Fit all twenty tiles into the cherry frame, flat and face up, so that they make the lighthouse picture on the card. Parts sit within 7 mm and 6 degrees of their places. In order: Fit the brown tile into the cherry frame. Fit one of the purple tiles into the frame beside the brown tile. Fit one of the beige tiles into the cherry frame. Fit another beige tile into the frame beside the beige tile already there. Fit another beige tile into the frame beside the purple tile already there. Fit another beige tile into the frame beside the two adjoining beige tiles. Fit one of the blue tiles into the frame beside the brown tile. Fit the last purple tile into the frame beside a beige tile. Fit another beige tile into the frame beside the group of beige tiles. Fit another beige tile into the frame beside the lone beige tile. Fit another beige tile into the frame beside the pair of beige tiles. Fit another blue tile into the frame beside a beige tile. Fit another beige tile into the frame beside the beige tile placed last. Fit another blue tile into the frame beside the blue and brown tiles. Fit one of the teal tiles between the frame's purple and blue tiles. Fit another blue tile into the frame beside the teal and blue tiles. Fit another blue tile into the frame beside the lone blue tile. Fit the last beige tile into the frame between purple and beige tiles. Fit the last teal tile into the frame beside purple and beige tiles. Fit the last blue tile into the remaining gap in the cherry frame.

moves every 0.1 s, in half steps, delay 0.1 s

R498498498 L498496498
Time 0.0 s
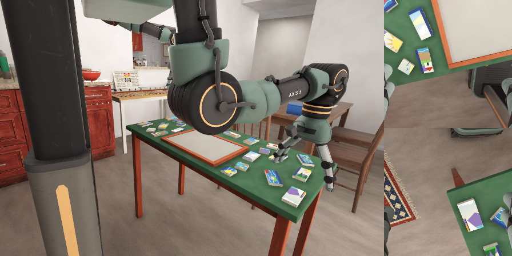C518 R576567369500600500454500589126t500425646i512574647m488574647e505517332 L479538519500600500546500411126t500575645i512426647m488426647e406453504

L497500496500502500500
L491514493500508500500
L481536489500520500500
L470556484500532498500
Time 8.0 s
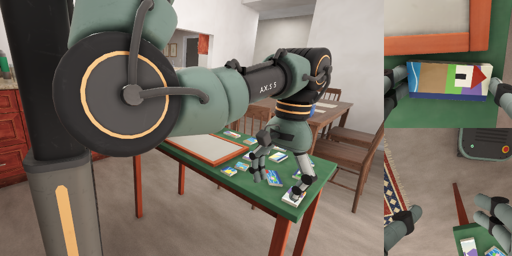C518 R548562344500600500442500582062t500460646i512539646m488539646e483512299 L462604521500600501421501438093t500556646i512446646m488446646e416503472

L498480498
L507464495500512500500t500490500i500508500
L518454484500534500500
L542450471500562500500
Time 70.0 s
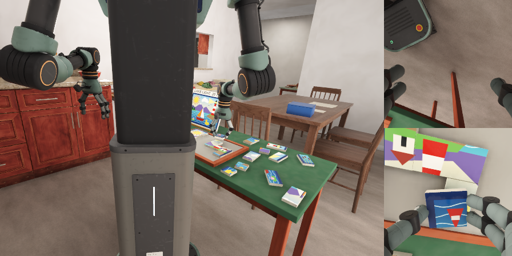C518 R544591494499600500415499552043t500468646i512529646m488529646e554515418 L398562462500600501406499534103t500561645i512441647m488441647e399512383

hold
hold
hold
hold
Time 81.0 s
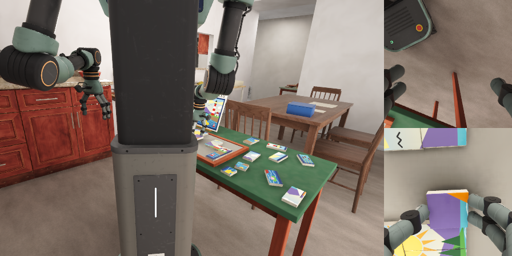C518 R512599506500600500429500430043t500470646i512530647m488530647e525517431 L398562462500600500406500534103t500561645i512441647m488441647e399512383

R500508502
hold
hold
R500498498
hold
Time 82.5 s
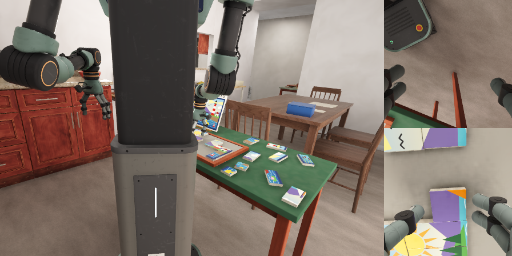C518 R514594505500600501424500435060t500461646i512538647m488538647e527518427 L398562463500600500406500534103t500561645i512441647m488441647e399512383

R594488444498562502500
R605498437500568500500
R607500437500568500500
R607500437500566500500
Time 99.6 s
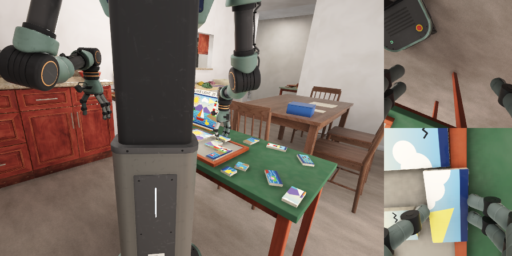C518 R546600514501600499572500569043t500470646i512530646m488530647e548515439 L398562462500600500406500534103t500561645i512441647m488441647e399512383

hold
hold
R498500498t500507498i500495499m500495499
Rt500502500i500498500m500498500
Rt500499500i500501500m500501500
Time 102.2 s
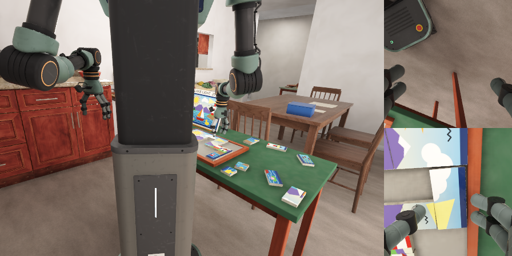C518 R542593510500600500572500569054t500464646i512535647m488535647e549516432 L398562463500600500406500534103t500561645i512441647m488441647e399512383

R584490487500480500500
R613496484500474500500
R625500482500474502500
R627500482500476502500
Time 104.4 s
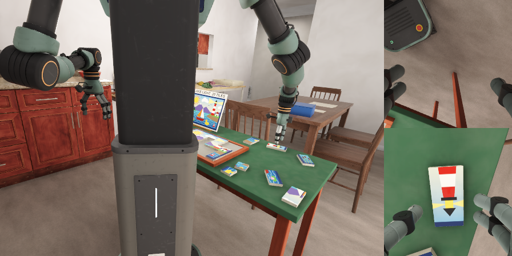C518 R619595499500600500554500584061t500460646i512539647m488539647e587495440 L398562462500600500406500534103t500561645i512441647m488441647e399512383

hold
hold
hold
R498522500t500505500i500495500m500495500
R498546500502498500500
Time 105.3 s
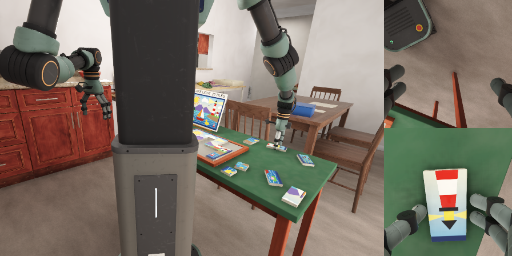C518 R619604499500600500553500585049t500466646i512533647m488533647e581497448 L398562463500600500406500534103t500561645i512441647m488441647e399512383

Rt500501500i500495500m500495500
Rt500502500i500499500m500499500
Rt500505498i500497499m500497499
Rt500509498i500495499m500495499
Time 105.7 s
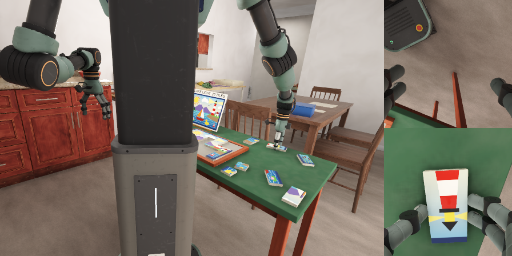C518 R619604499500600500553500585046t500468646i512530647m488530647e581497449 L398562462500600500406500534103t500561645i512441647m488441647e399512383

Rt500511498i500494499m500494499
R498498498t500510498
R498486498i500493499m500493499
R496470498500496500500
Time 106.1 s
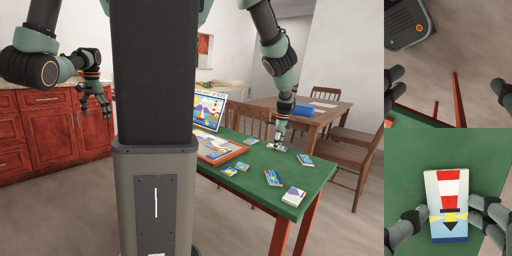C518 R619603499500600500553500585044t500470646i512531647m488531647e581498447 L398562463500600500406500534103t500561645i512441647m488441647e399512383

R480458495500474500500
R459452491500452500500
R429456485500434500500
R405466484500424502500
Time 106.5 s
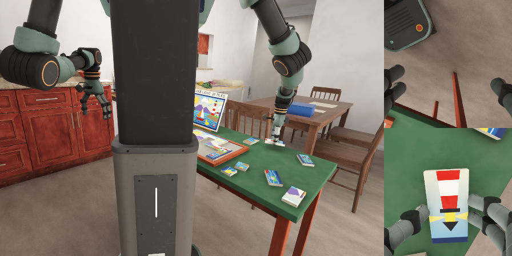C518 R611594498501600500524500597044t500470646i512530647m488530647e587496433 L398562462500600500406500534103t500561645i512441647m488441647e399512383

R389478482500420502500
R377488482500420500500
R376496480500428500500
R376496480500436502500
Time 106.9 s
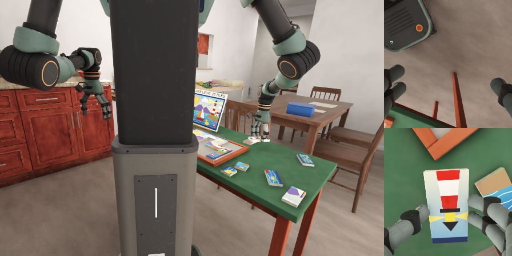C518 R585592494501600500466500594044t500470646i512530647m488530647e584499422 L398562462500600500406500534103t500561645i512441647m488441647e399512383

R376502480500442502500
R371512481500448500500
R391518484500462500500
R425518488500476500500
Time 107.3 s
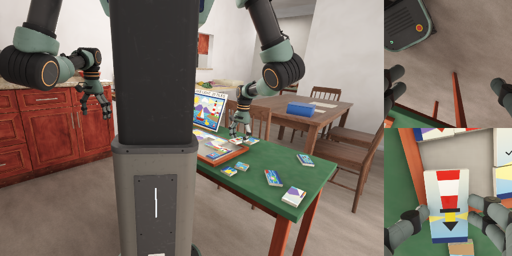C518 R560594490500600500434500575044t500470646i512530647m488530647e568509415 L398562462500600500406500534103t500561645i512441647m488441647e399512383

R461514493500488502500
R484508496
R498500500
hold
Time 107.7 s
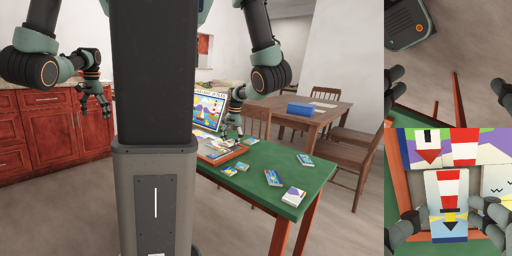C518 R554596489500600500430500571044t500470646i512530647m488530647e563511415 L398562462500600500406500534103t500561645i512441647m488441647e399512383

hold
hold
R500508498500500498500
R501516496
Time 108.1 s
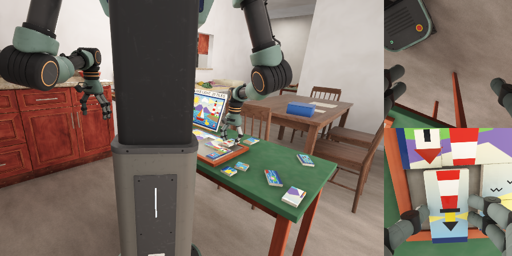C518 R554597489500600500430500571044t500470646i512530647m488530647e562512415 L398562462500600500406500534103t500561645i512441647m488441647e399512383

R499512496
R497504496
R497502496502500500500
R499502496
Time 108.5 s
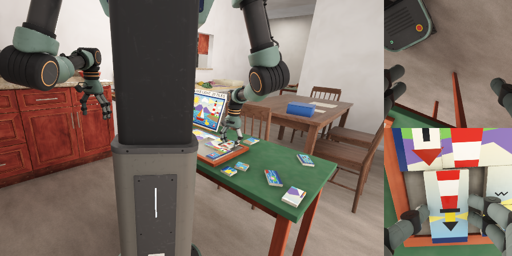C518 R554599489500600501430500571044t500470646i512530647m488530647e561512415 L398562462500600500406500534103t500561645i512441647m488441647e399512383

R500502498
R500504498
R500504500
R500502500
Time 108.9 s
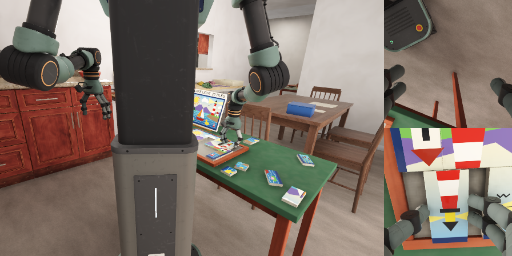C518 R554601489500600501430500571044t500470646i512530647m488530647e561512415 L398562462500600500406500534103t500561645i512441647m488441647e399512383

hold
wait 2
R500500498t500504499i500496499m500496499
Rt500501500i500499500m500499500
Rt500498500i500502500m500502500
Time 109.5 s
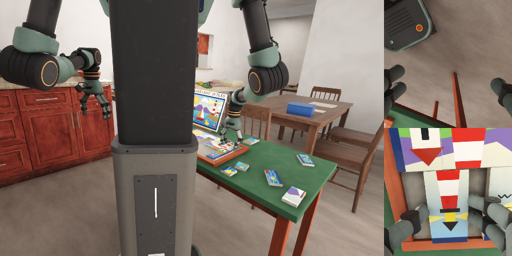C518 R554601489500600501430500571045t500469646i512531647m488531647e561512415 L398562462500600500406500534103t500561645i512441647m488441647e399512383

R500498498502500500500t500498500i500503500m500503500
R502494498511500511500t500496500i500504500m500504500
R500488498519500521500
R496490503516500516500t500497500
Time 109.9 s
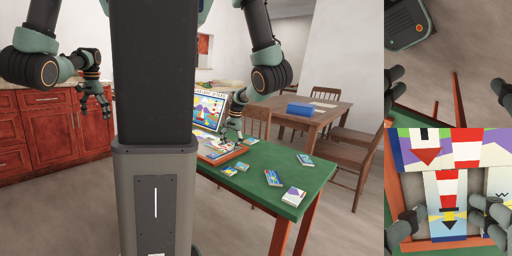C518 R554600489493599508430489571052t500465646i512534647m488534647e565510412 L398562462500600500406500534103t500561645i512441647m488441647e399512383

R486496512
R482500518
R482498518
R486498512t500501500
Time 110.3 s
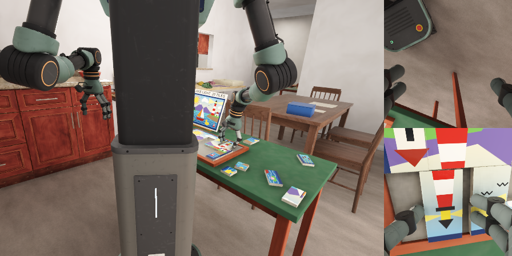C518 R551599492490599511431485571055t500462646i512535647m488535647e564511413 L398562462500600500406500534103t500561645i512441647m488441647e399512383

R491498507
R498490502t500502500
R500478498498500498500
R500470498487500488500t500502499
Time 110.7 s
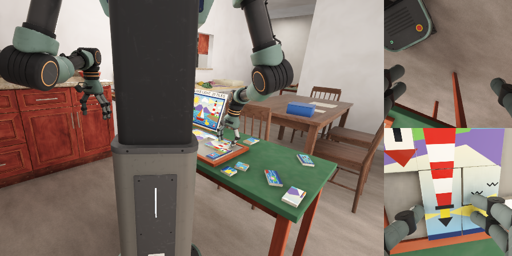C518 R550597493490599511431486571054t500464646i512535647m488535647e563511413 L398562462500600500406500534103t500561645i512441647m488441647e399512383

R500470498478500481500t500501500
R498480502484500486500
Rt500499500
R500498498
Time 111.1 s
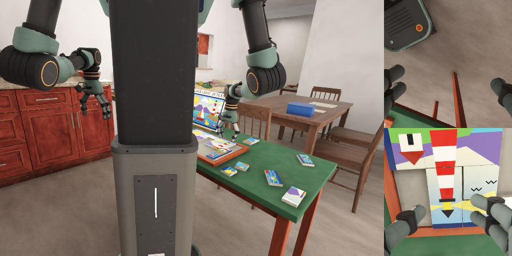C518 R550593493500600500430500572053t500465646i512535647m488535647e560513417 L398562462500600500406500534103t500561645i512441647m488441647e399512383

R502498496
R504496497500498500500t500496500i500504500m500504500
R521492493500488498500
R544488486500478498500
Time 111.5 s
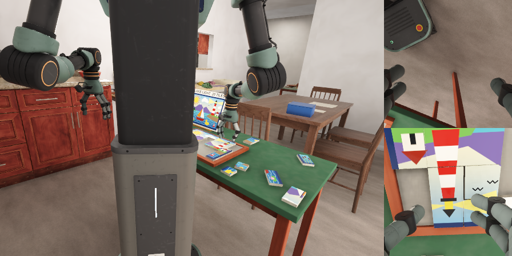C518 R552593492500600500427500569058t500461645i512537647m488537647e561512417 L398562462500600500406500534103t500561645i512441647m488441647e399512383

R578492474500464500500
R608498464500452502500
R622500459500448502500
R624498460500450500500
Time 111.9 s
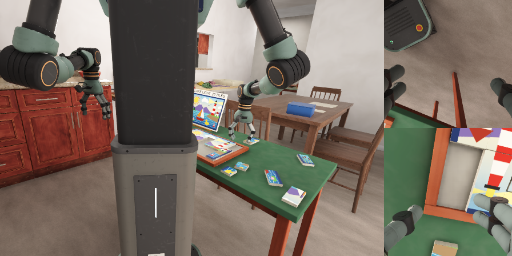C518 R573592486500600500409500542061t500460645i512538647m488538647e581501414 L398562462500600500406500534103t500561645i512441647m488441647e399512383

R620498461500458500500
R618498461500464500500
R620498461502470500500
R620498461502478500500
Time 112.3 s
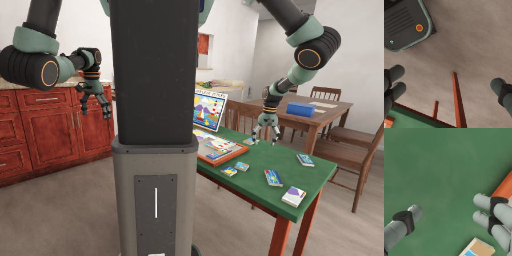C518 R599592477500600500401500515061t500460645i512538647m488538647e596486414 L398562462500600500406500534103t500561645i512441647m488441647e399512383

R622496459500486498500
R618498459
R618506459500504500500
R616512463500514500500
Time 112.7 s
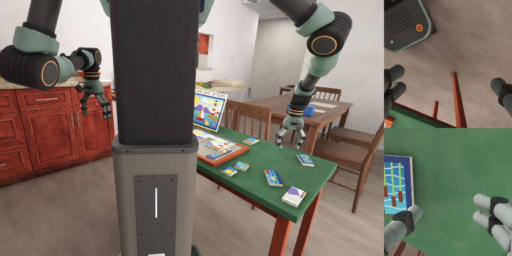C518 R626592469500600500401500510061t500460645i512538647m488538647e601479417 L398562462500600500406500534103t500561645i512441647m488441647e399512383

R584514473500516498500
R551512480500514498500
R521506491500508498500
R504500497
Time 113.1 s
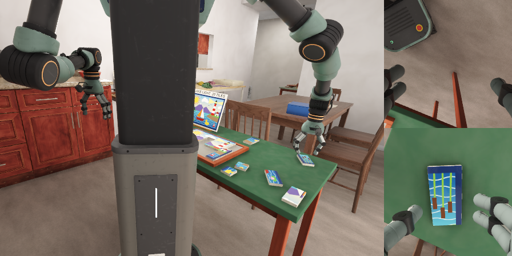C518 R639595465500600500402500520061t500460645i512538647m488538647e599483421 L398562462500600500406500534103t500561645i512441647m488441647e399512383

hold
hold
hold
R498524500t500504500i500496500m500496500
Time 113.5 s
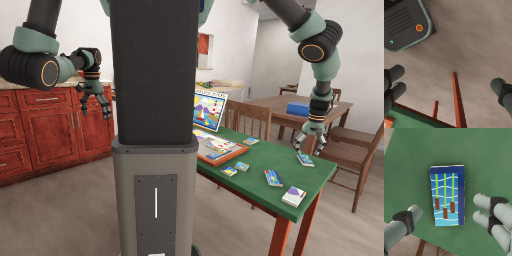C518 R640595464500600500402500520061t500460645i512538647m488538647e598484421 L398562462500600500406500534103t500561645i512441647m488441647e399512383

R498546500498502500500t500505500i500495500m500495500
R496544499t500505500i500495500m500495500
R498526500500500500500t500505500i500495500m500495500
R498512498t500505500i500495500m500495500
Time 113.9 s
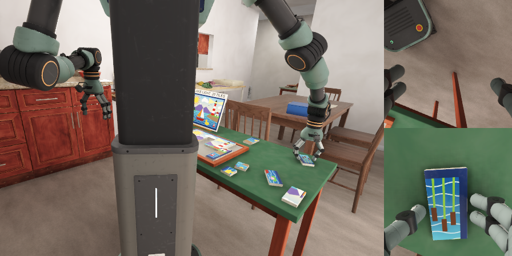C518 R639604464500600500402500521051t500466646i512533647m488533647e592492430 L398562463500600500406500534103t500561645i512441647m488441647e399512383

R498502498500500500500t500505500i500495500m500495500
Rt500505500i500495500m500495500
Rt500499500i500495500m500495500
Rt500502500i500498500m500498500
Rt500506499i500496499m500496499
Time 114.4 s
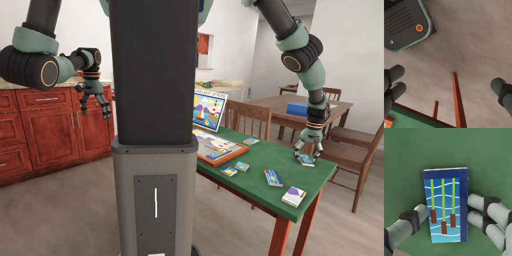C518 R639604465499600500402499521046t500468646i512530647m488530647e591492431 L398562462500600500406500534103t500561645i512441647m488441647e399512383

Rt500510498i500494499m500494499
R500500498t500510498
R500486498t500510498i500493499m500493499
R498472500500498498500
R481458504500484498500
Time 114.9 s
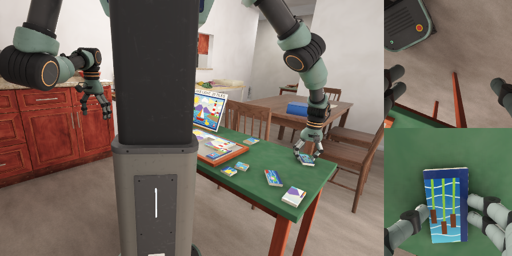C518 R639601465500600500402500520044t500469646i512530647m488530647e594490426 L398562463500600500406500534103t500561645i512441647m488441647e399512383

R457450508500470500500
R427454519500468500500
R402464526500470502500
R387478530500480502500
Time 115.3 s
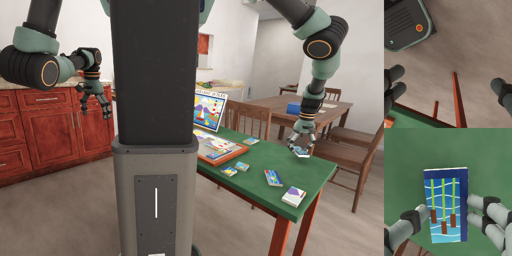C518 R625593468501600500400501498044t500469646i512530647m488530647e601479416 L398562462500600500406500534103t500561645i512441647m488441647e399512383

R381490531502490502500
R383496531502500502500
R381498533500508502500
R383498533500518500500
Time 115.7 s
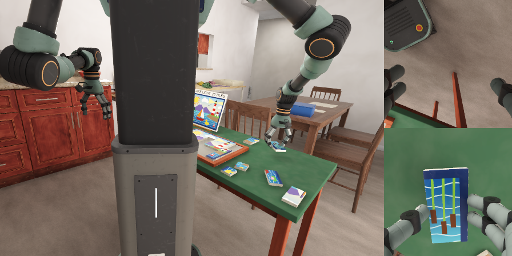C518 R600592476500600500400500497044t500469646i512530647m488530647e597484413 L398562462500600500406500534103t500561645i512441647m488441647e399512383

R385498531500524500500
R381498533500530500500
R381496533500536502500
R381496533500540502500
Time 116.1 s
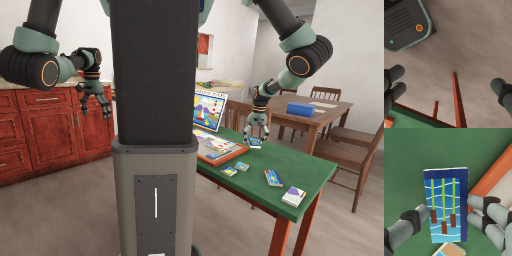C518 R575592483500600500402500519044t500469646i512530647m488530647e583499412 L398562462500600500406500534103t500561645i512441647m488441647e399512383

R383498531500544500500
R385498531500546500500
R383498531500548500500
R383498531500550500500
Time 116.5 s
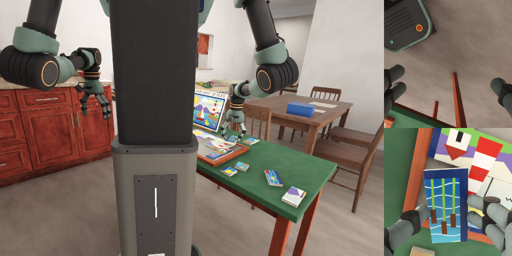C518 R549592490500600500414500551044t500469646i512530647m488530647e560512414 L398562462500600500406500534103t500561645i512441647m488441647e399512383

R385498531500552500500
R385498531500550500500
R387496530500548500500
R412496523500538500500
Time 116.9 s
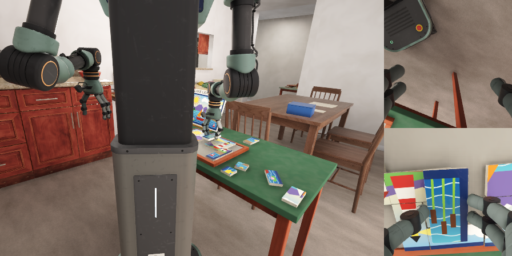C518 R524592497500600499439501579044t500469646i512530647m488530647e535518420 L398562462500600500406500534103t500561645i512441647m488441647e399512383

R442494515502524500500
R473496507502512500500
hold
hold
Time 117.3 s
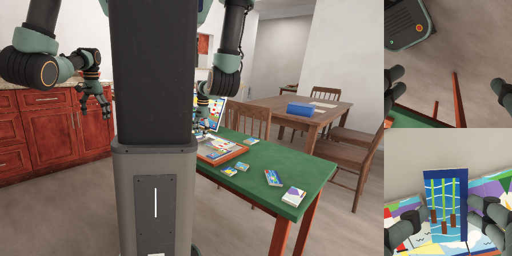C518 R516591500500600500449500586044t500469646i512530647m488530647e527518422 L398562462500600500406500534103t500561645i512441647m488441647e399512383

hold
R500498498
hold
B501501503
B504505515
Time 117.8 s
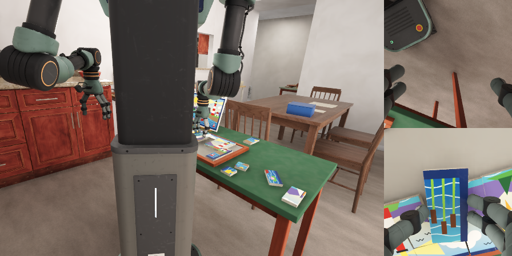C518 R516591500500600500449500586044t500469646i512530647m488530647e527518422 L398562462500600500406500534103t500561645i512441647m488441647e399512383

B508511533
B512517548
B514520556
B514520554
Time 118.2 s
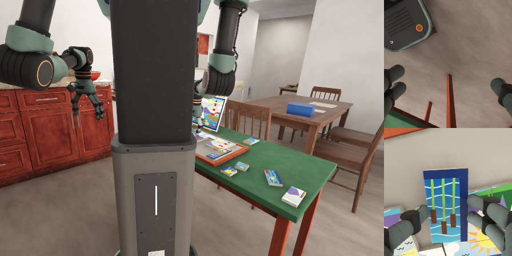C518 R500591506500600500440500580044t500469646i512530647m488530647e516518432 L386562456500600500403500524103t500561645i512441647m488441647e395512377

B511516544
B507510529
hold
hold
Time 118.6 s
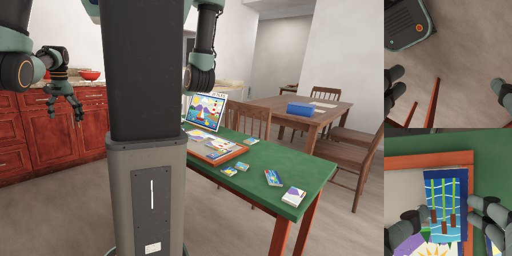C518 R479591512501600500431500572044t500469646i512530647m488530647e508518438 L372563449501600500401501512103t500561645i512441647m488441647e392512372

hold
hold
hold
hold
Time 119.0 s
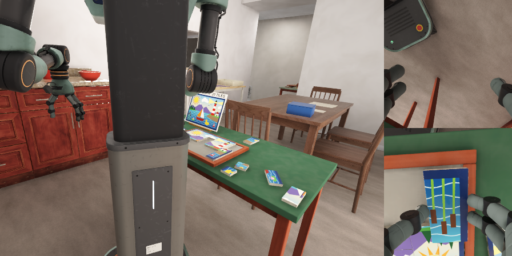C518 R481591511500600500431500573044t500469646i512530647m488530647e508518438 L374562449500600500401500513103t500561645i512441647m488441647e392512372

hold
hold
hold
R504508497503500504500
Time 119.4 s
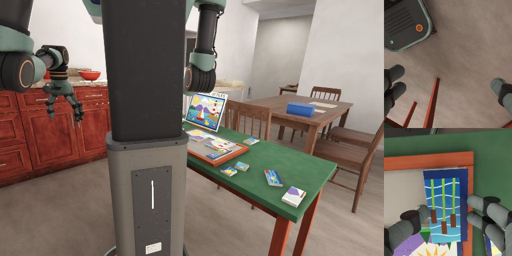C518 R481591511500600500431500573044t500469646i512530647m488530647e508518438 L373562449500600500401500513103t500561645i512441647m488441647e392512372

R505518495507498507500
R505520493507498507500
R502516496507498507500
R502510496
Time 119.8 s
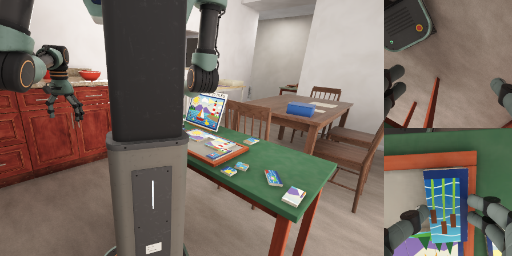C518 R481595511496600504431494572044t500469646i512530647m488530647e511518436 L373562449500600500401500513103t500561645i512441647m488441647e392512372

R502502498502500502500
hold
hold
R500506500502500500500
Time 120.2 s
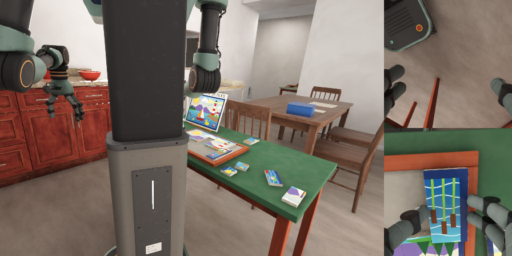C518 R481596511494600506431492571044t500469646i512530647m488530647e512518435 L374562449500600500401500513103t500561645i512441647m488441647e392512372

R502514500504500501500
R504512499
R508506499
R506502499
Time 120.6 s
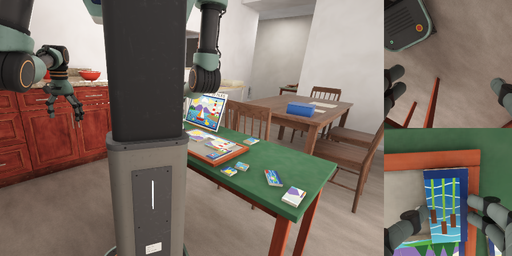C518 R482599511494600507431491571044t500469646i512530647m488530647e513518435 L373562449500600500401500513103t500561645i512441647m488441647e392512372

hold
R502502498
R500506500
hold
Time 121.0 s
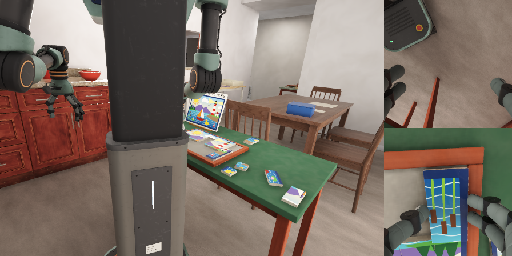C518 R482599511494600507431491571044t500469646i512530647m488530647e513518436 L373562449500600500401500513103t500561645i512441647m488441647e392512372

R498502500
hold
hold
hold
